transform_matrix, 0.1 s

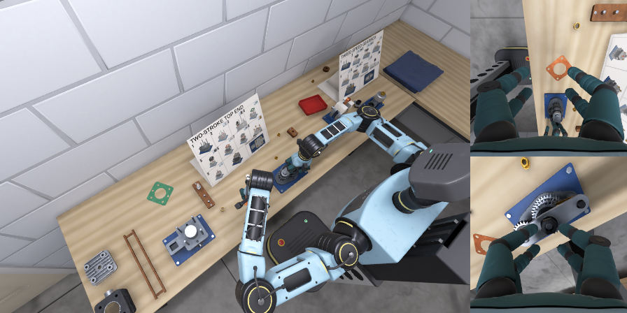R 381 8 121, 2 0 -100, -54 -84 -1, 29, tips 18 -23 131, 19 22 131, -19 22 131, -19 -22 131. L 359 303 220, 0 0 -100, 100 -1 0, 53, tips 19 35 131, 19 -35 131, -19 -35 131, -19 35 131. Base. Camera 227 537 1068, 35 -31 -88, -60 -80 4
right matrix: 0.844 -0.536 0.023 0.381 -0.536 -0.844 -0.003 0.008 0.021 -0.009 -1.000 0.121; gripper: 0.029; thumb: 0.018 -0.023 0.131; index: 0.019 0.022 0.131; middle: -0.019 0.022 0.131; ring: -0.019 -0.022 0.131
left matrix: 0.009 1.000 0.000 0.359 1.000 -0.009 -0.001 0.303 -0.001 0.000 -1.000 0.220; gripper: 0.053; thumb: 0.019 0.035 0.131; index: 0.019 -0.035 0.131; middle: -0.019 -0.035 0.131; ring: -0.019 0.035 0.131
base: 0.000 0.000 0.000

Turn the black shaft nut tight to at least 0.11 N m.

right matrix: 0.996 0.088 0.016 0.378 0.088 -0.996 0.002 -0.003 0.016 -0.001 -1.000 0.121; middle: -0.019 0.021 0.131; ring: -0.019 -0.022 0.132
left matrix: 0.009 1.000 0.001 0.359 1.000 -0.009 -0.001 0.303 -0.001 0.001 -1.000 0.220; thumb: 0.019 0.034 0.131; middle: -0.019 -0.034 0.131; ring: -0.019 0.036 0.131
